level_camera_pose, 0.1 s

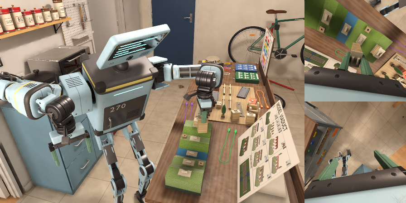R -325 572 642, 0 100 0, -84 0 -54, 110. L 218 603 907, 1 100 0, 0 0 100, 29. Base. Camera 788, -2 48 88, 100 5 0
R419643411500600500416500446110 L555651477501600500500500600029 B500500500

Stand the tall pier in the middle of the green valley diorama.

L548652471500600500517500599000
